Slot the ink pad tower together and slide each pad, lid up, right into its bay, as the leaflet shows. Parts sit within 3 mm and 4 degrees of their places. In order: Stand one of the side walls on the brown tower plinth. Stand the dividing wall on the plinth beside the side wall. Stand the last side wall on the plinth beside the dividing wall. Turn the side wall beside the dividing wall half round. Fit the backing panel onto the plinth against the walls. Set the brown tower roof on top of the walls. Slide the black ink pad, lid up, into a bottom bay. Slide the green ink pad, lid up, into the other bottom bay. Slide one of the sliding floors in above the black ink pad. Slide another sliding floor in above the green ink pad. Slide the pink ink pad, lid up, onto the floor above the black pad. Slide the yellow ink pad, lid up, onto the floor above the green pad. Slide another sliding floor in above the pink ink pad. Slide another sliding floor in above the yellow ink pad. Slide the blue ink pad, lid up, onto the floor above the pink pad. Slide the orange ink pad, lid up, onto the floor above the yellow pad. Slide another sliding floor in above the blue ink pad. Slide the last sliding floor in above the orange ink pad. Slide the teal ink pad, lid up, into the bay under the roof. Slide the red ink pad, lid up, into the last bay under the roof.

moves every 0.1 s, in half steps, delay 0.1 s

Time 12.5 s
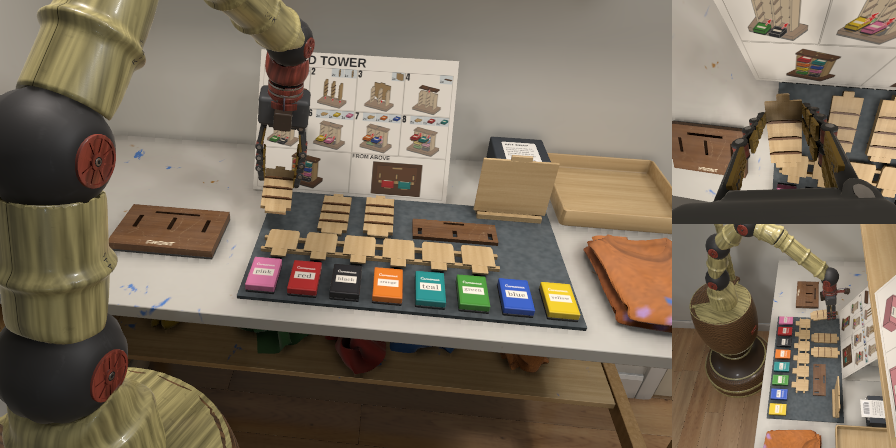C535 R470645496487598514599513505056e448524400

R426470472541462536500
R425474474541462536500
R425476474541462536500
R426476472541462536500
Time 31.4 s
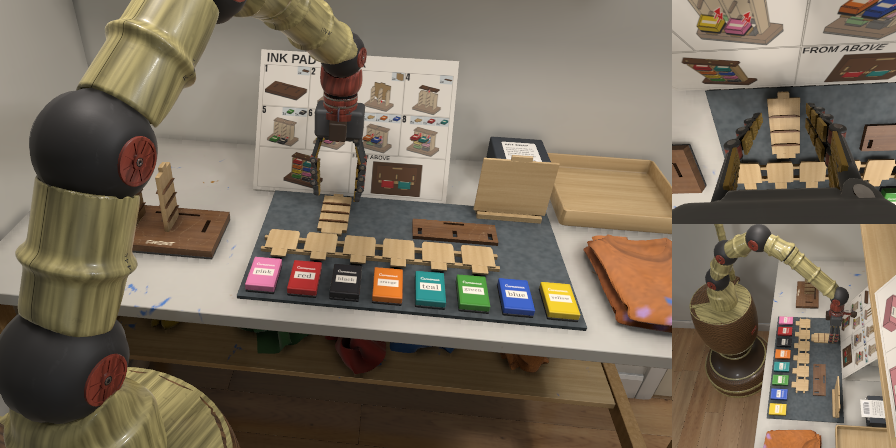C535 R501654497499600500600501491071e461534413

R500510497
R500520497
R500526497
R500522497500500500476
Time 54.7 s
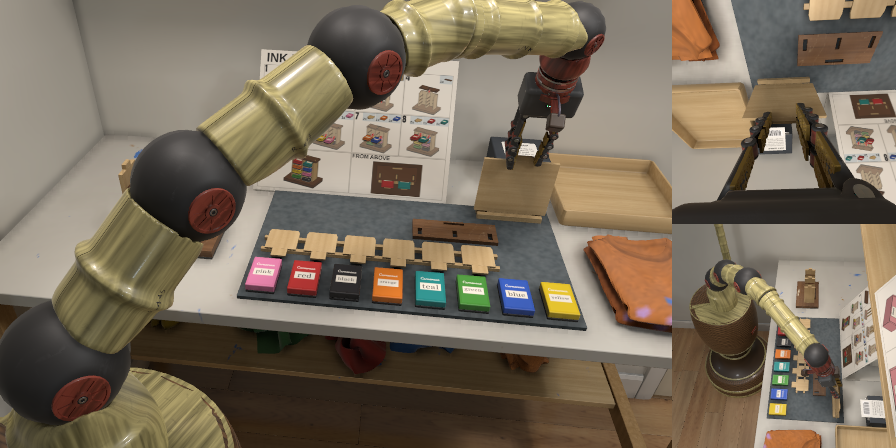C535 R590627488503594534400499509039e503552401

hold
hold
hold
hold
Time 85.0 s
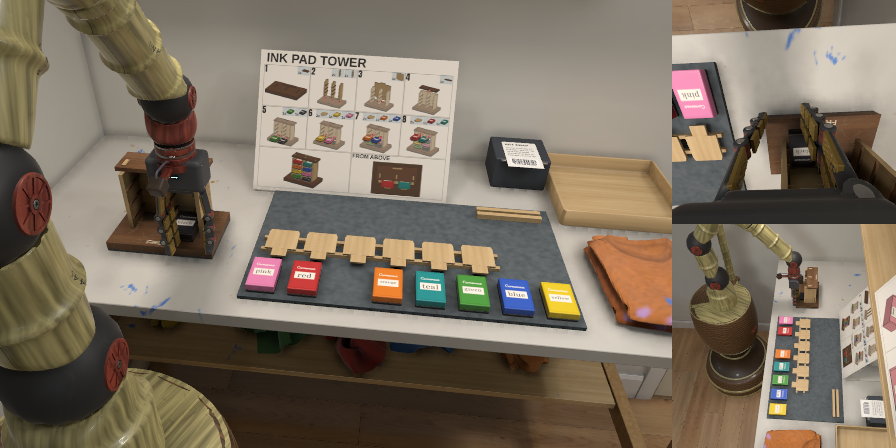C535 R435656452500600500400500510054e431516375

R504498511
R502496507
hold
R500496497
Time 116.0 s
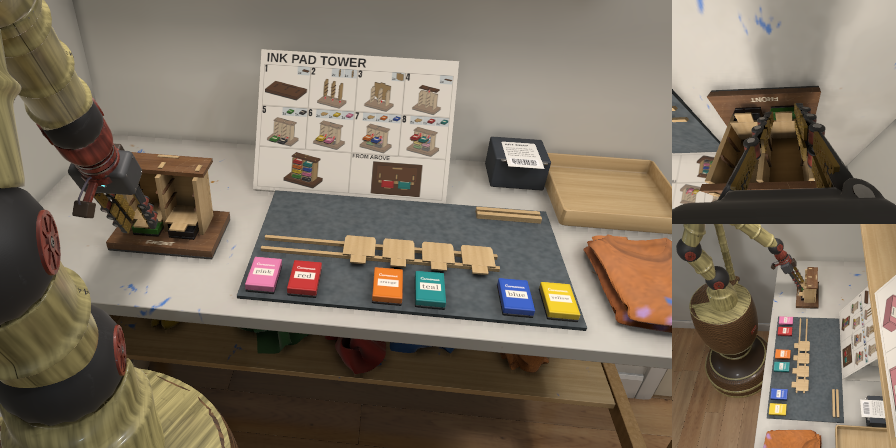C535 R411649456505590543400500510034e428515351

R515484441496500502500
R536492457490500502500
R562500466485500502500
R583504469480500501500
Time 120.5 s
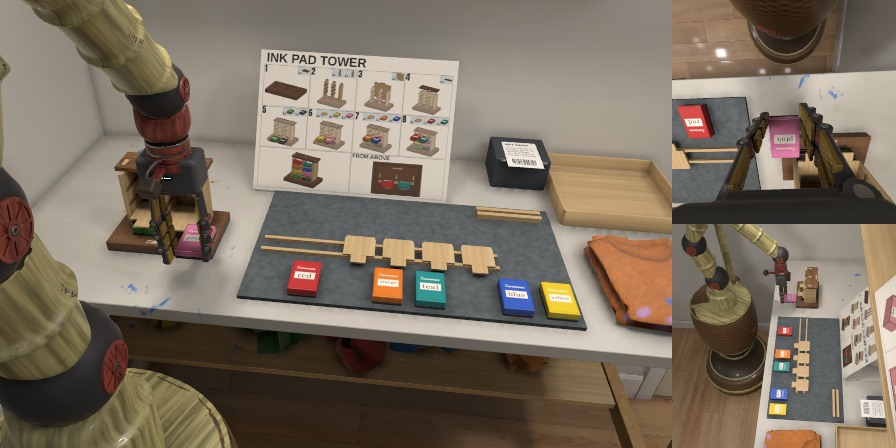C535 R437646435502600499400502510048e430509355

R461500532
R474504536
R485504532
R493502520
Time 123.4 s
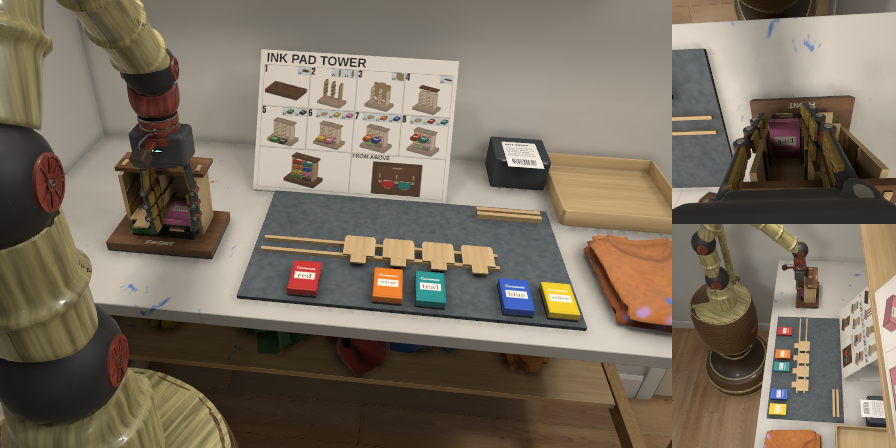C535 R428648456500600499400500510054e429513375

R503498454
R520504465
R538508481
R539508492
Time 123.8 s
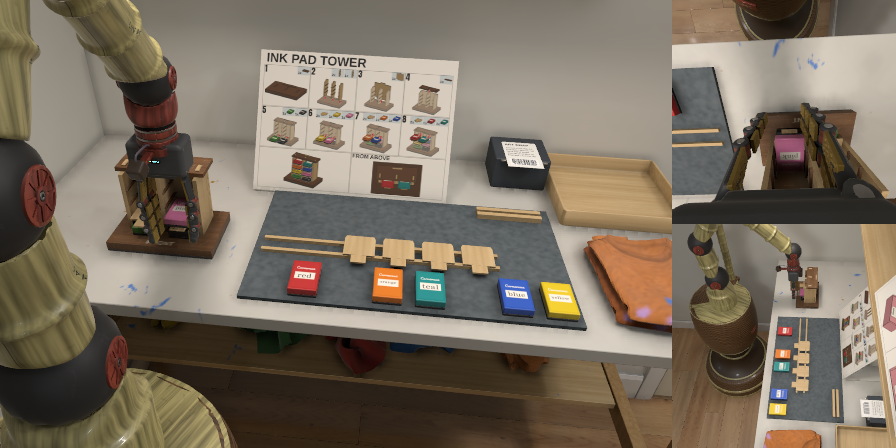C535 R432649450500600500400500510054e430512370

R528506498
R513502506
R505498512
R502496513
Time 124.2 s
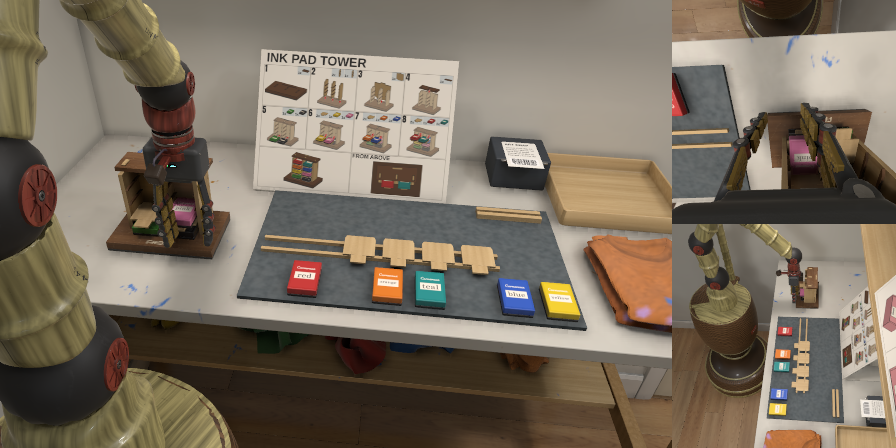C535 R435651451500600499400500510054e431512372

R502496513
hold
hold
hold
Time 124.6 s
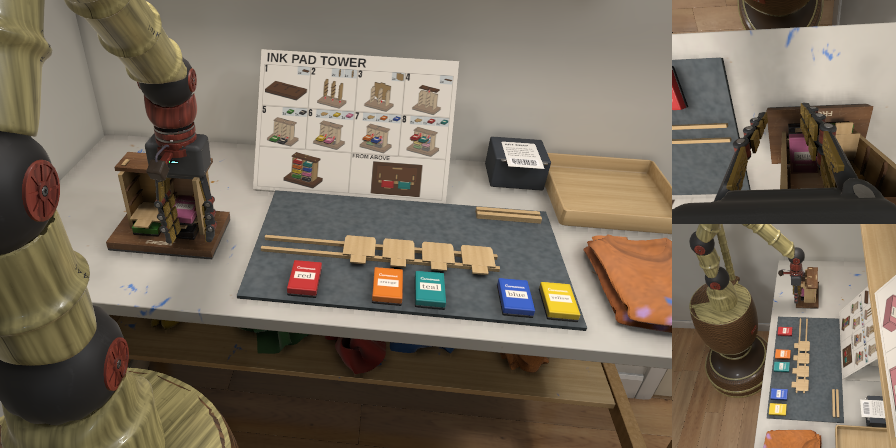C535 R436650453500600499400500510054e431513374

hold
hold
R501492487
R504488474502500501503
R520484465
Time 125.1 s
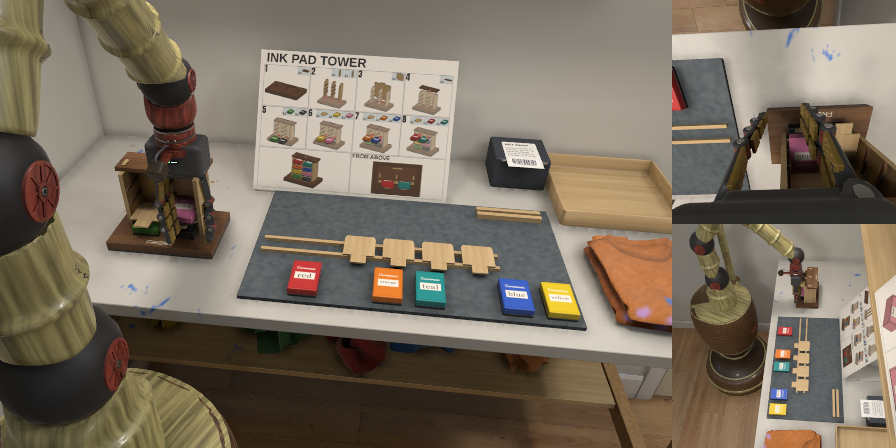C535 R436650452500600499400500510054e431512371

R544486462500500500500
R574490467
R598496474
R610498475
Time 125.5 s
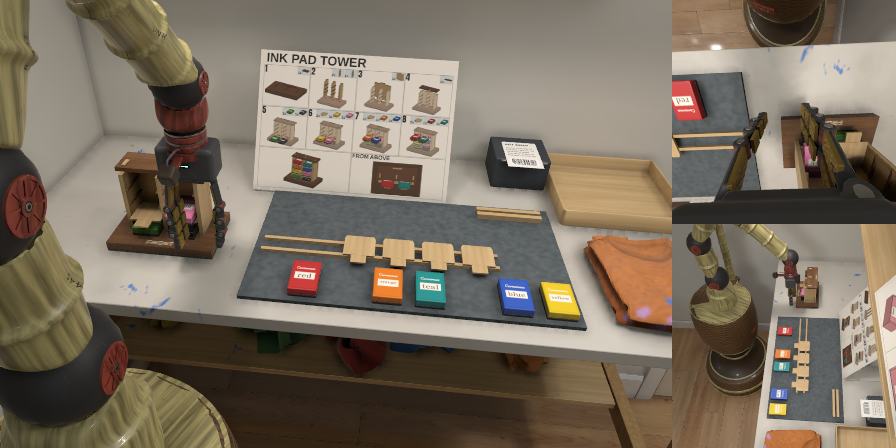C535 R444648446500600500400500509056e432511366

R613498474
R613498474
R613498474
R613498474
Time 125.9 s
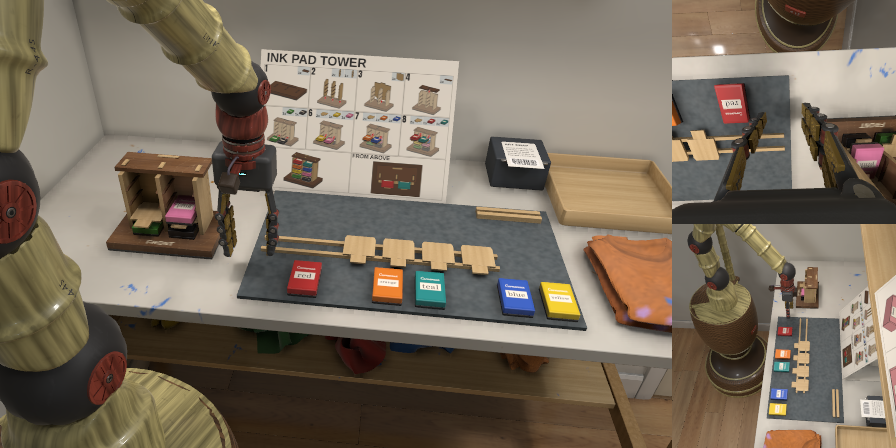C535 R470648441498600500400498510057e439511367

R613498474
R615498476
R615498476
R615498476
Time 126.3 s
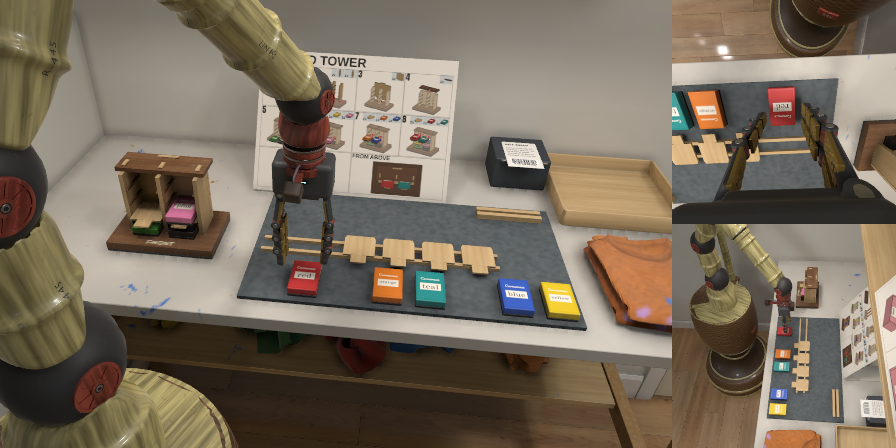C535 R490648437498600500400498510057e445513370

R615498476
R613498474
R613498474
R612498476
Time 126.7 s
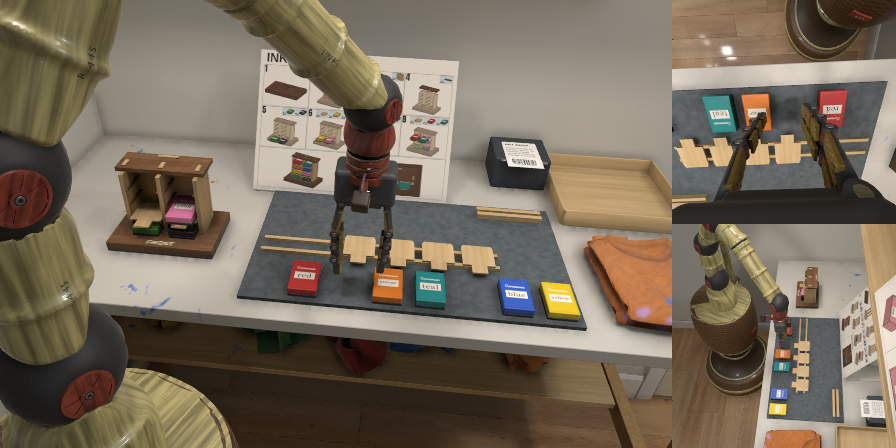C535 R513648432498600500400498510057e455515373

R613498477
R613498477
R613498477
R612498476
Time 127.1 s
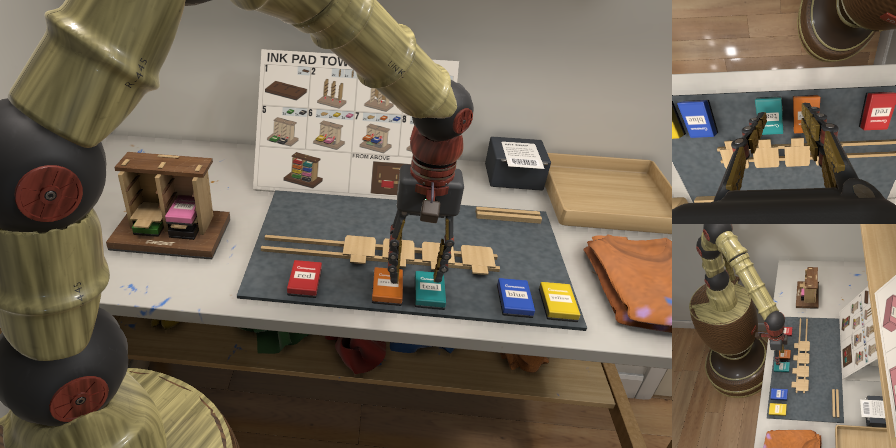C535 R537649428498600500400498510057e468519376

R612498476
R610498475
R611496477
R611498477
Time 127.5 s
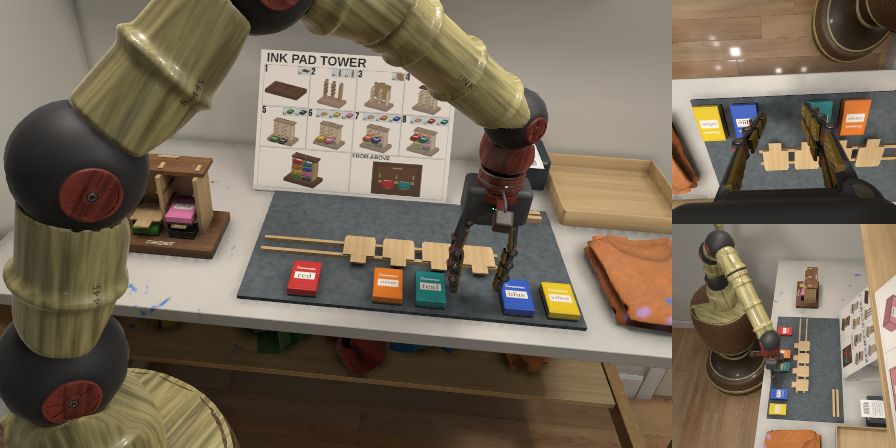C535 R560649423498600500400498510057e482526377

R609496479
R602498478
R592498480
R569504486
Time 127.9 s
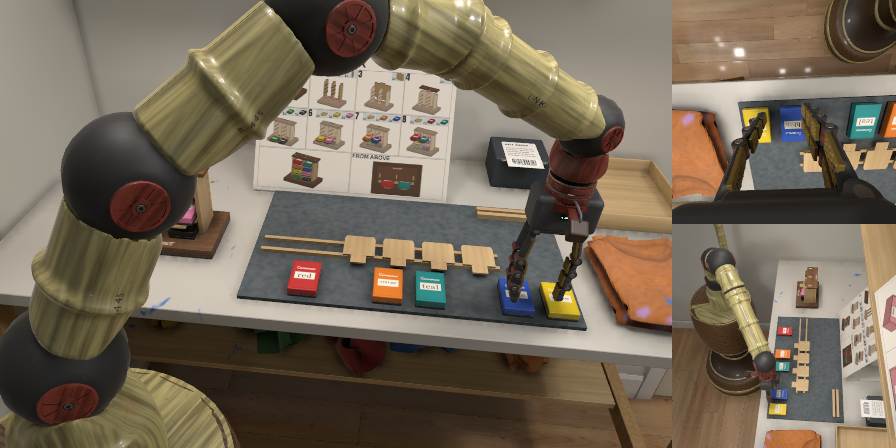C535 R583649418498600500400498509057e497535378

R545508491
R520508496
R505504497
R498500499
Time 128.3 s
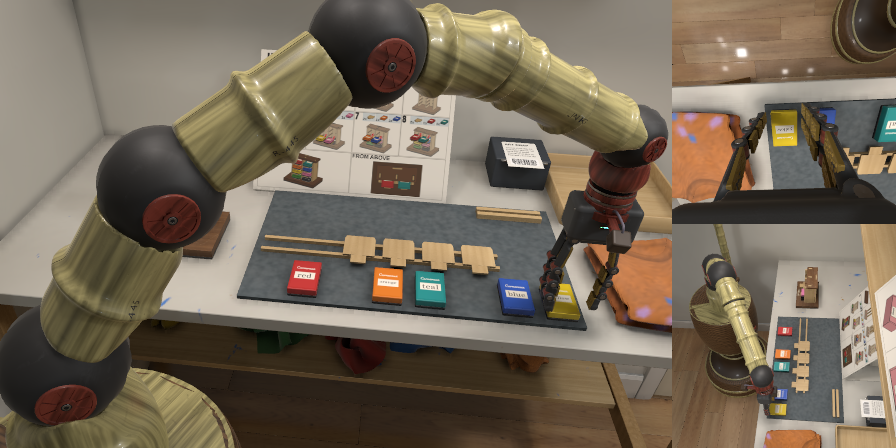C535 R594651416499600500400499509057e504542378

hold
hold
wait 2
R494496500
hold
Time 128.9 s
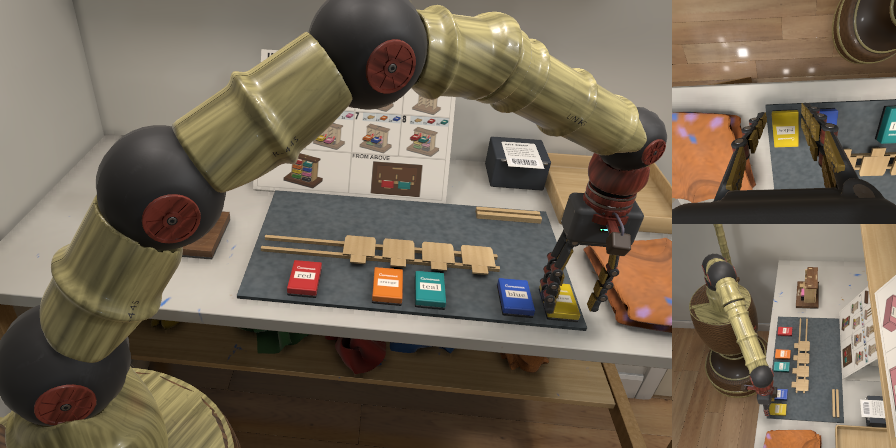C535 R594652416499600500400499509057e505542378

hold
hold
R497504500
R497512500
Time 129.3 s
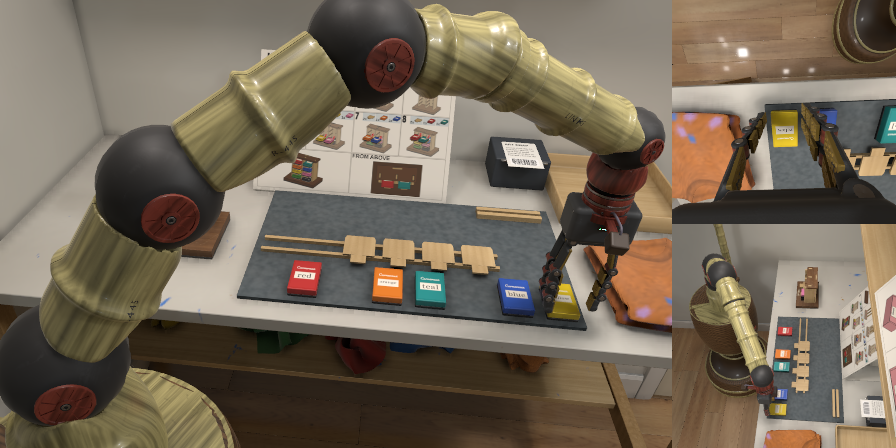C535 R594652417499600500400499509057e504542379

R497522500
R497526500501500498500
R497524500
R498516499500500500481
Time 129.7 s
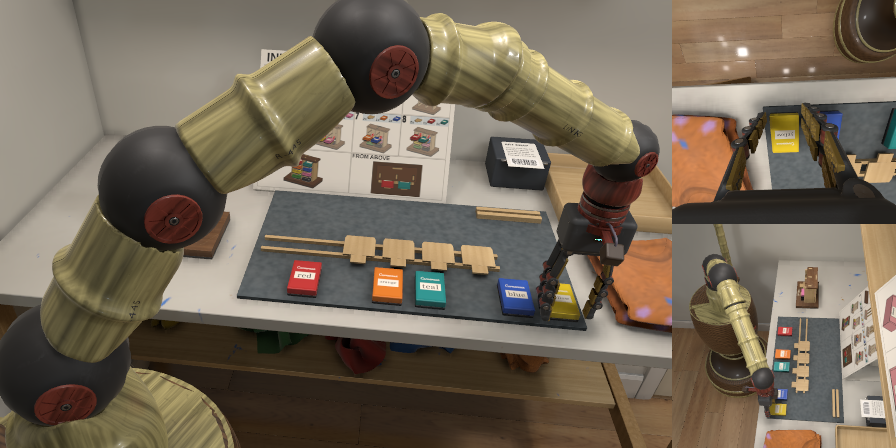C535 R594658417500600500400500510057e506544379

R498506499500500500500
R496502499
R496498499
hold
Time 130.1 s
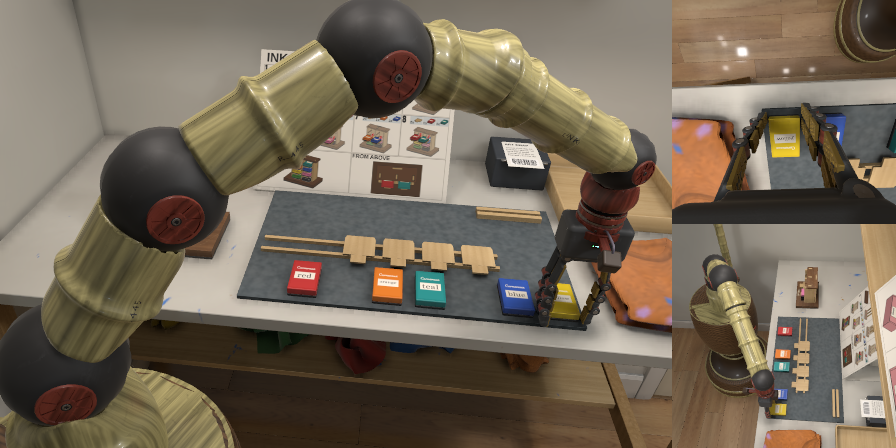C535 R594659417500600500400499510053e506544379

hold
hold
hold
R498484499
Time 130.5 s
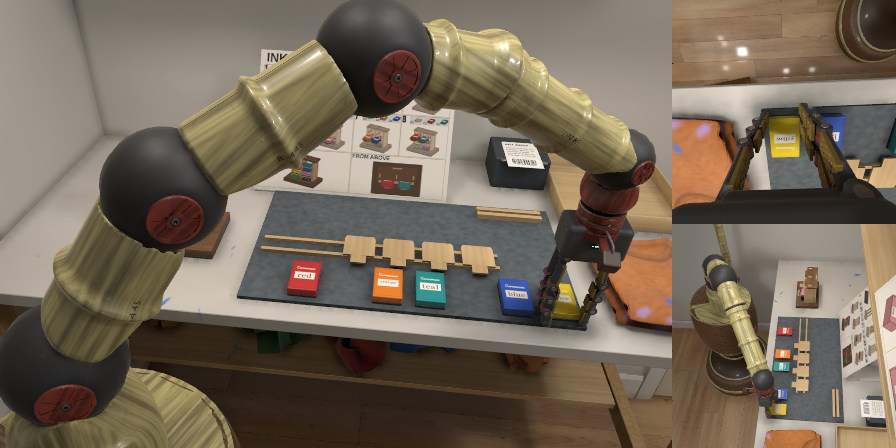C535 R594659417500600500400500510048e506544379

R497470500
R490458502
R477458501
R449466506
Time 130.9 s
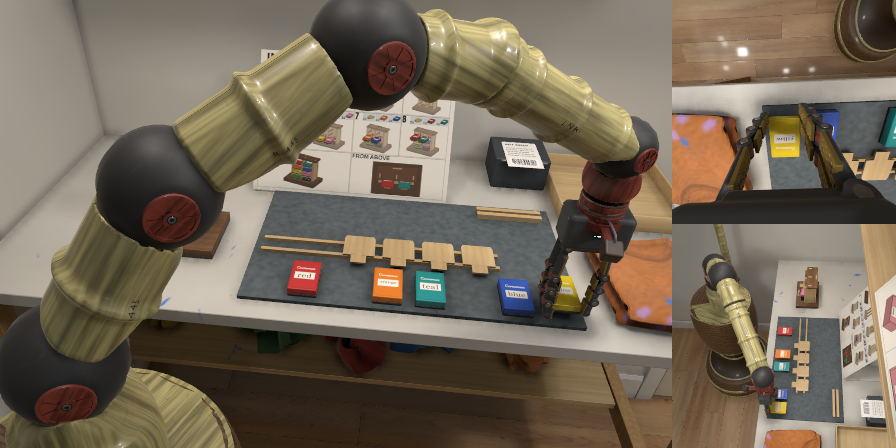C535 R593654417500600500400500510048e504542379

R420480509
R399488512
R390490513
R387492513
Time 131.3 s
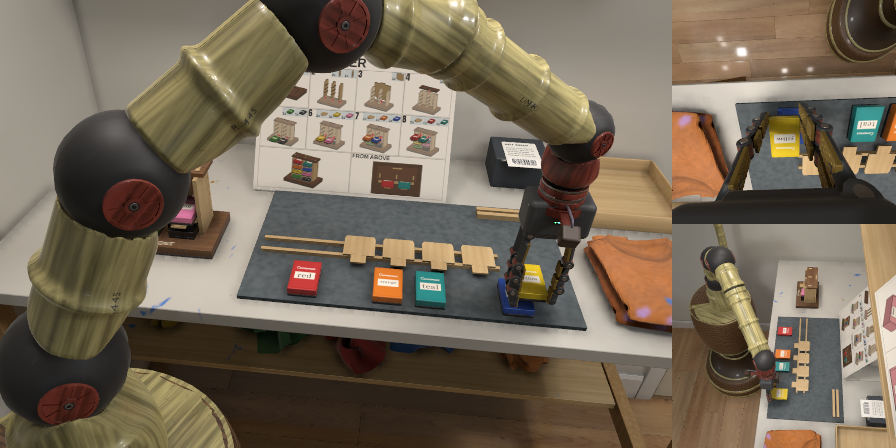C535 R576651419501600500400500510048e494533378

R387492513
R387492513
R387492513
R386492514
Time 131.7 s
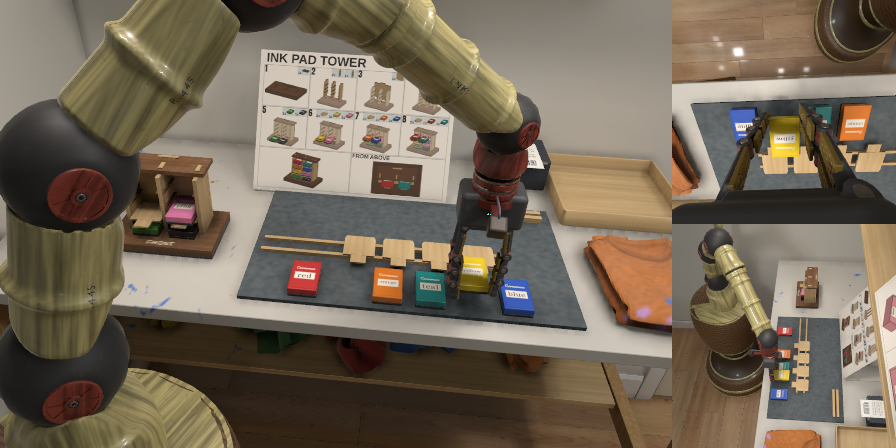C535 R553650422501600500400501510048e478524376

R386492514
R386492514
R387494513
R387494513
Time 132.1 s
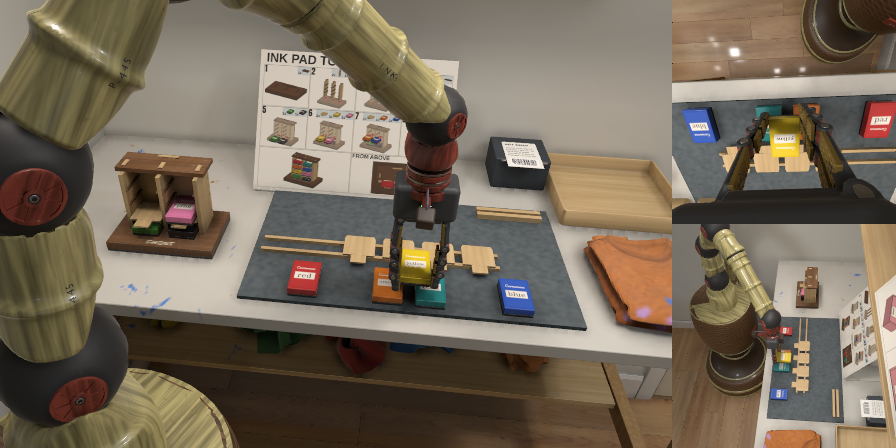C535 R527649425501600500400501510048e460517372

R387492513
R386492514
R386492514
R387492513
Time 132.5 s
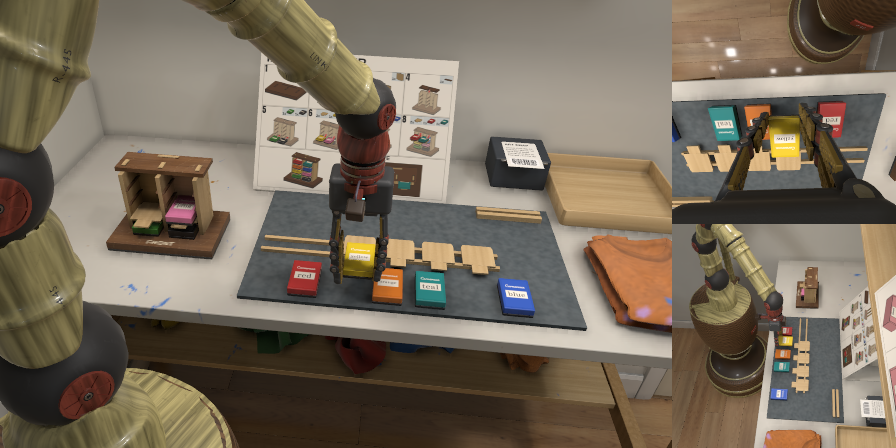C535 R507648427501600500400501510048e450514368

R387492513
R389492514
R389494514
R387494513
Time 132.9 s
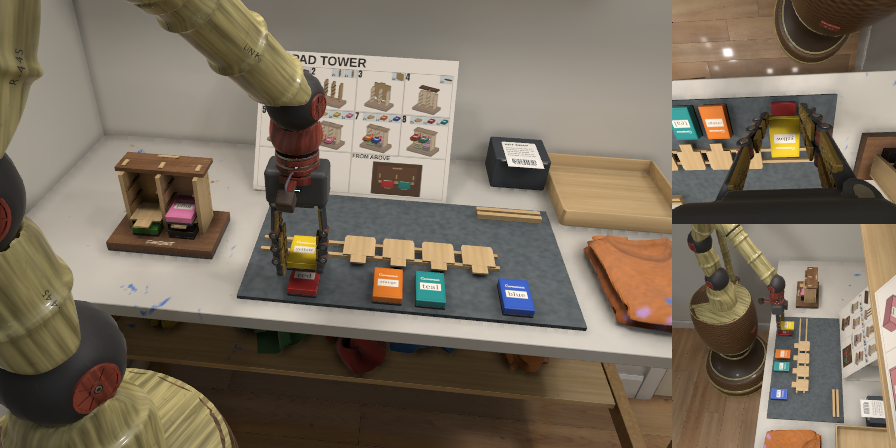C535 R481647430501600500400501510048e438511361

R387492513
R389492514
R389492514
R389492514
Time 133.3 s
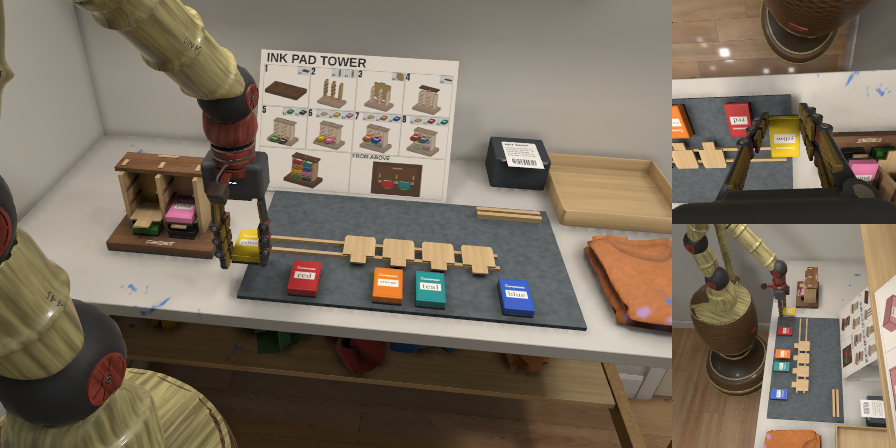C535 R460646433502600500400502510048e433510357

R387492513
R387492513
R389492514
R388492516
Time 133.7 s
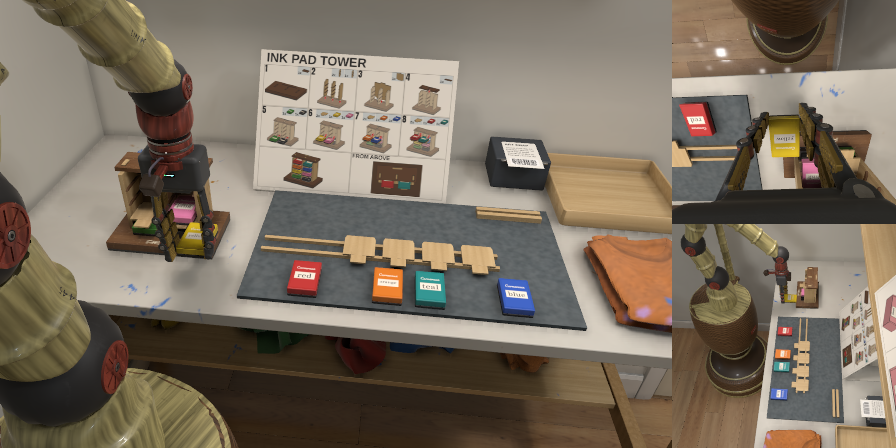C535 R437645435502600500400502510048e430510354

R391492518
R401496528
R417500536
R444504539
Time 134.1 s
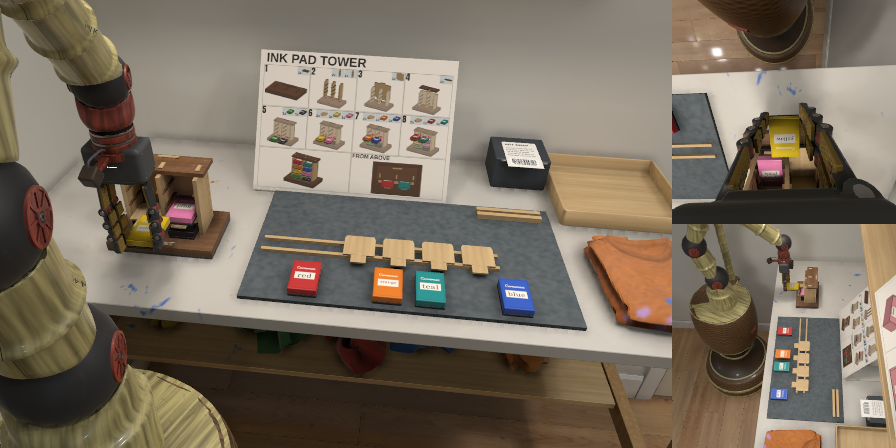C535 R416645440502600499400502510048e428510358

R470504535
R489500522
R495498512
hold
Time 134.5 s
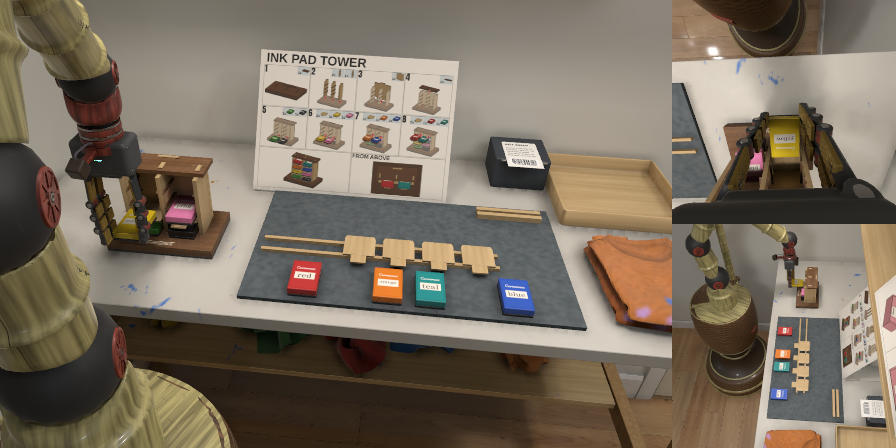C535 R410646446500600499400500510048e426511365

hold
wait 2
R501496498
R504496498
hold
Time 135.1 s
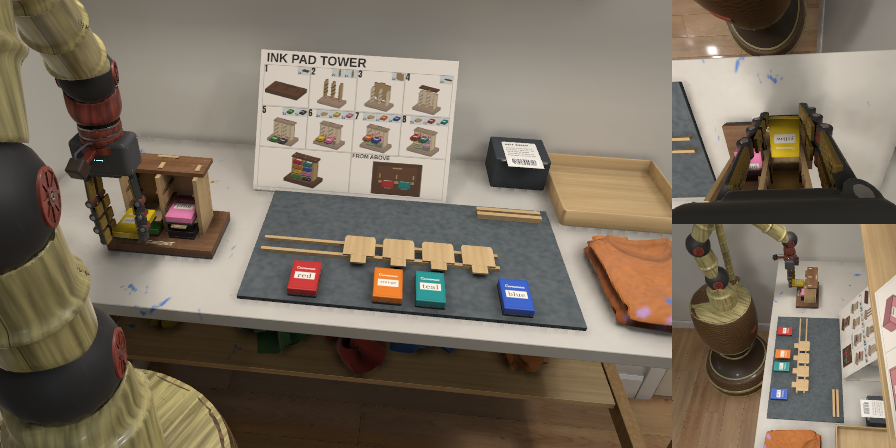C535 R409646446500600500400500510048e426511366

hold
hold
R503500508
R504504522
R507504541
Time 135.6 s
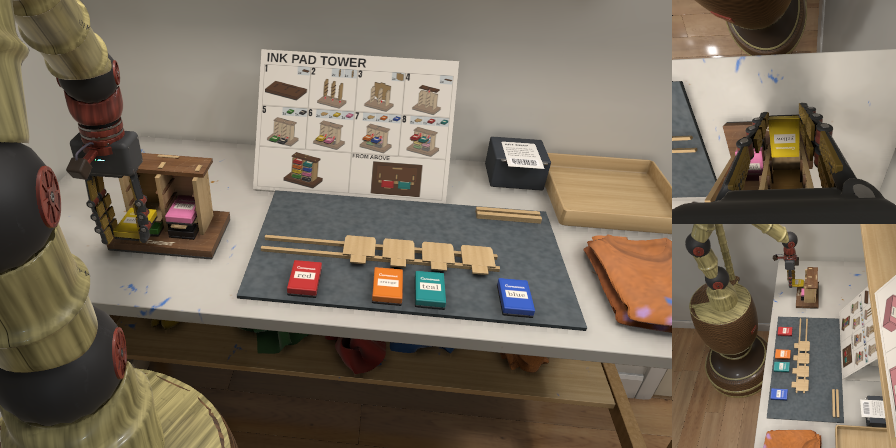C535 R410647447500600500400500510048e426511367

R506500551
R506498548
R504498538
R503498524
